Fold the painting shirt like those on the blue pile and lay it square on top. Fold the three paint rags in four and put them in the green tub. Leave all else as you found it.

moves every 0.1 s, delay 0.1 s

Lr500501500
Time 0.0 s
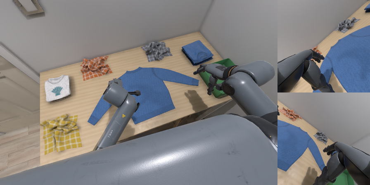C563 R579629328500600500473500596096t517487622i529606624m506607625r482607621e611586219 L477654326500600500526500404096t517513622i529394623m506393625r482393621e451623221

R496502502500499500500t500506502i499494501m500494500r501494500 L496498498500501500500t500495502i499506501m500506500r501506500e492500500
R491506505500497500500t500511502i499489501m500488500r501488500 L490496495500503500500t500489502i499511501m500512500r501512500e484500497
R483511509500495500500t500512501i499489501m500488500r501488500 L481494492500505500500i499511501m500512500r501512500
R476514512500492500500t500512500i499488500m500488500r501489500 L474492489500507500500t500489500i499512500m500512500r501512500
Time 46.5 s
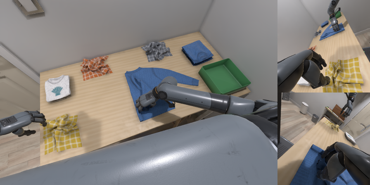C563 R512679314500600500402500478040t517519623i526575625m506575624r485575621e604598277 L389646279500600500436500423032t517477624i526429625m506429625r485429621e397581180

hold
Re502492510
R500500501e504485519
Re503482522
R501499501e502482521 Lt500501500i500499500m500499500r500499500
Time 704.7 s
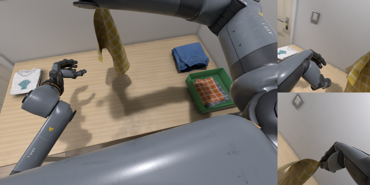C563 R475556357515594529462479590000t515544623i524551625m506551626r487547621e561551329 L438611334551554567580500440044t517483623i526423625m506423625r485423621e409609204

L509498498501489499500
L509499498501489499500
L509499499501489499500
L509498499502489500500
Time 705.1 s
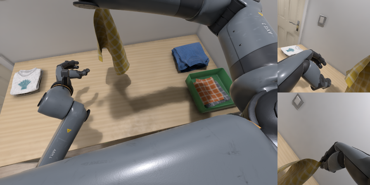C563 R475556357515594529462479590000t515544623i524551625m506551626r487547621e561551329 L441610334539553576589500454044t517483623i526423625m506423625r485423621e422616205

L509498499502490500500
L510499499501489500500e521507506
L511498499501489500500e520507508
L511498499501489500500
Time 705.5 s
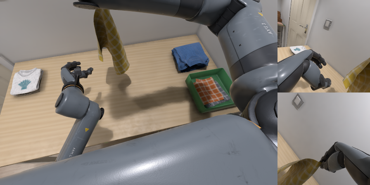C563 R475557357515594529462479590000t515544623i524551625m506551626r487547621e561551329 L445609333526551582595501469044t517483623i526423625m506423625r485423621e432620207

L511498500502489500500
L511499500502489500500
L511499500501489499500e512504514
L512498500501489499500e503503519
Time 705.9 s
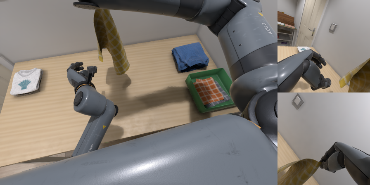C563 R475557357515594529462479590000t515544623i524551625m506551626r487547621e561551329 L448609333514549586599501484044t517483623i526423625m506423625r485423621e439621210

L512498500501489500500e500502522
L511499501501490500500e500502523
L512498501501490500500e501501524
L512498501501490500500e503501524
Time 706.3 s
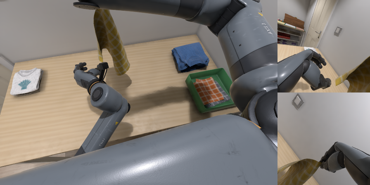C563 R475557357515594529462479590000t515544623i524551625m506551626r487547621e561551329 L453608333500547588600501500044t517483623i526423625m506423625r485423621e440622219

L511498501501490500500e509500521
L510499501501490500500e514501516
L510499501501491500500
L510499501501493500500
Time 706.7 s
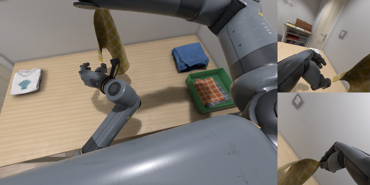C563 R475557357515594529462479590000t515544623i524551625m506551626r487547621e561551329 L457607334485545588599501517044t517483623i526423625m506423625r485423621e445623229

L509498501501493500500
L507499501501494500500
L506499501501495500500
L505499501500496500500
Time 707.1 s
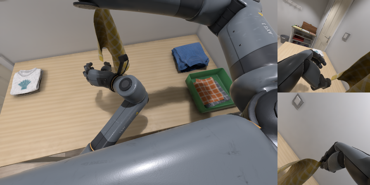C563 R475557357515594529462479590000t515544623i524551625m506551626r487547621e561551329 L460607334477544587597500525044t517483623i526423625m506423625r485423621e451622233

L503500500500497499500
L501500500
hold
hold
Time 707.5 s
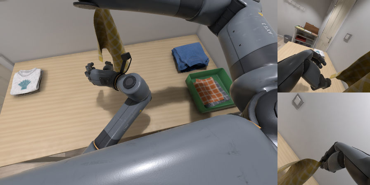C563 R475557357515594529462479590000t515544623i524551625m506551626r487547621e561551329 L461607334475544586596500528044t517483623i526423625m506423625r485423621e453622234

hold
hold
hold
hold
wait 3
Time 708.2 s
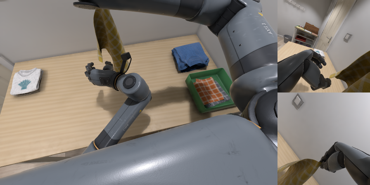C563 R475557357515594529462479590000t515544623i524551625m506551626r487547621e561551329 L461607334475544586596500528044t517483623i526423625m506423625r485423621e453622234

hold
hold
hold
hold
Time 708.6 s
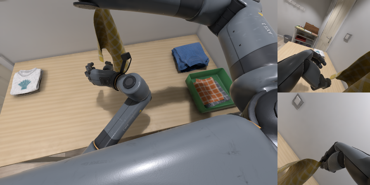C563 R475557357515594529462479590000t515544623i524551625m506551626r487547621e561551329 L461607334475544586596500528044t517483623i526423625m506423625r485423621e453622234

hold
hold
hold
hold
L501500502e497499506
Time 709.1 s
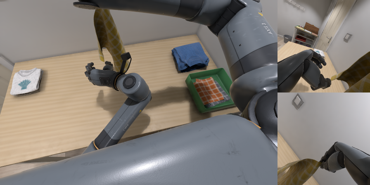C563 R475557357515594529462479590000t515544623i524551625m506551626r487547621e561551329 L461607334475544586596500528044t517483623i526423625m506423625r485423621e453622234

L501500505e495499510
L501500509e495498513
L501500511500500501500e496497514
L500500512e498497513
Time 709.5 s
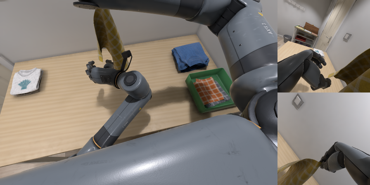C563 R475556357515594529462479590000t515544623i524551625m506551626r487547621e561551329 L462607338475544586596500528044t517483623i526423625m506423625r485423621e451621239

L499500512
L498500511
L497500511
L497499511e497497510
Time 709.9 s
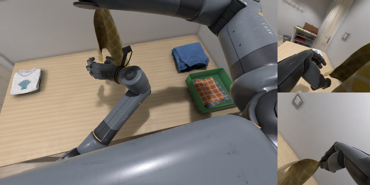C563 R475556357515594529462479590000t515544623i524551625m506551626r487547621e561551329 L461607343474544586596500528044t517483623i526423625m506423625r485423621e451620243

L496500511e494496512
L495500511e495497510
L495500510
L496500508500500500500
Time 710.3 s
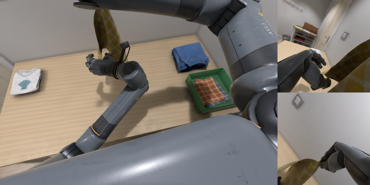C563 R475557357515594529462479590000t515544623i524551625m506551626r487547621e561551328 L459607348475544586596500528044t517483623i526423625m506423625r485423621e449619247

L497500506
L498499503
hold
hold
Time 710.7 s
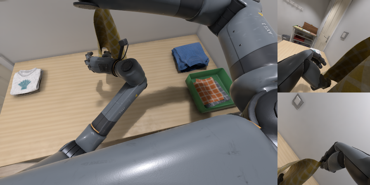C563 R475557357515594529462479590000t515544623i524551625m506551626r487547621e561551329 L458607349474544586596500528044t517483623i526423625m506423625r485423621e449619248

hold
L500500500t500495500i500505500m500505500r500505500
hold
Li500505500m500505500r500505500
Lt500496500i499505500m500505500r500505500
Li499505500m500505500r500505500
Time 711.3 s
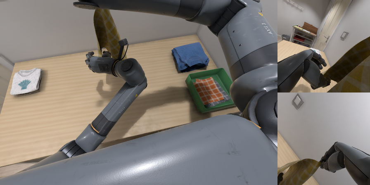C563 R475557357515594529462479590000t515544623i524551625m506551626r487547621e561551329 L458607349474544586596500528035t517479623i526428625m506428625r485427621e449619248

Lt500496500i499506500m500505500r500505500
Lt500496500i499506500m500505500r500505500
Lt500496500i499506500m500505500r500505500
Lt500496500i499506500m500505500r500505500
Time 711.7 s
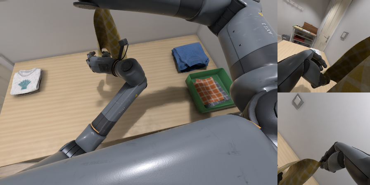C563 R475557357515594529462479590000t515544623i524551625m506551626r487547621e561551329 L458607349474544586596500528023t517475624i525436625m506434625r486434621e449619248

Lt500496500i499506500m500505500r500505500
Lt500496500i499506500m500505500r500505500
Lt500495500i499506500m500505500r500505500
Lt500495500i499507500m500505500r500505500
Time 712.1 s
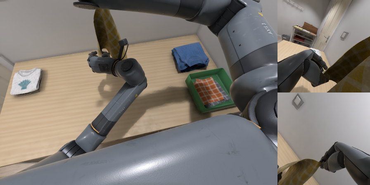C563 R475557357515594529462479590000t515544623i524551625m506551626r487547621e561551329 L458607349474544586596500528012t517470624i524443625m506441625r486440621e449619248

Lt500495500i499507500m500506500r500505500
Lt500495500i499507499m500506500r500505500
Lt500495500m500506500r500505500
Lt500495500i500503499m500506500r500505500
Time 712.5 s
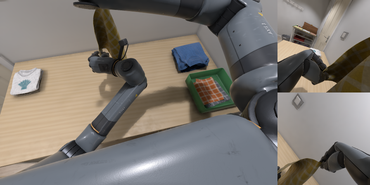C563 R475557357515594529462479590000t515544623i524551625m506551626r487547621e561551329 L458607349474544586596500528001t517465624i524450625m506446625r487445621e449619248

Lt500494500r500506500
Lt500493499
Lt501491497i500506498m500504498
Lt502480493i499512495m500507496
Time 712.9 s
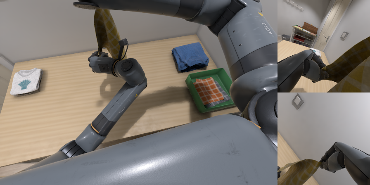C563 R475557357515594529462479590000t515544623i524551625m506551626r487547621e561551329 L458607349474544586596500528000t516464625i524448625m506450626r487452621e449619248

Lt504471487i499518492m500510494
Lt504469486i498519491m500510494
hold
hold
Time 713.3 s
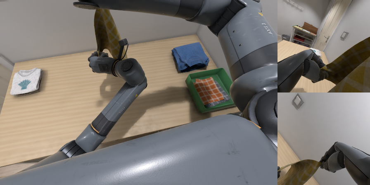C563 R475557357515594529462479590000t515544623i524551625m506551626r487547621e561551329 L458607349474544586596500528000t515462624i524449625m506451625r487453621e449619248

hold
hold
hold
hold
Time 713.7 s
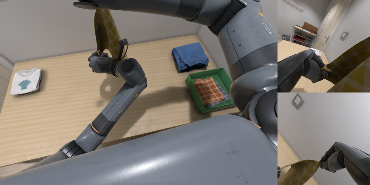C563 R475557357515594529462479590000t515544623i524551625m506551626r487547621e561551329 L458607349474544586596500528000t515462624i524449625m506451625r487453621e449619248

hold
hold
hold
hold
hold
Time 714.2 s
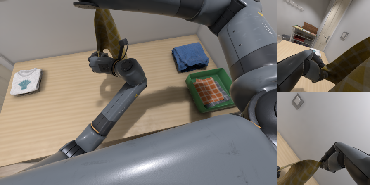C563 R475557357515594529462479590000t515544623i524551625m506551626r487547621e561551329 L458607349474544586596500528000t515462624i524449625m506451625r487453621e449619248

hold
hold
hold
hold
hold
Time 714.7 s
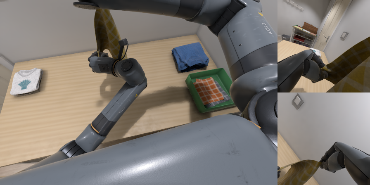C563 R475557357515594529462479590000t515544623i524551625m506551626r487547621e561551329 L458607349474544586596500528000t515462624i524449625m506451625r487453621e449619248

hold
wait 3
R501500500
R501500500499500500500 L499499499499501500500
R502501500e503495500 L498498499498503500500
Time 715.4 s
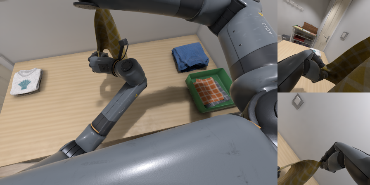C563 R475557357515595529462479590000t515544623i524551625m506551626r487547621e561551329 L458607349475544586596500528000t515462624i524449625m506451625r487453621e449619248

R503501500e505492500 L498497499498504500500
R503500500499500499500e507493499 L498497499498504500500
R503501499e504493500 L498496498498504500500
R504502500499500500500e505496500 L497496498498504500500
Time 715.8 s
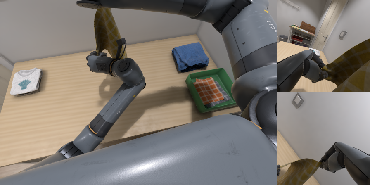C563 R476557357516595528461480590000t515544623i524551625m506551626r487547621e563548328 L457606349479546586597501523000t515462624i524449625m506451625r487453621e447619247

R505501500499500500500 L497496498497505499500
R505501500498500500500 L497495498497506499500
R505502499 L497495498497506500500
R505502499499500499500 L496495498497507500500
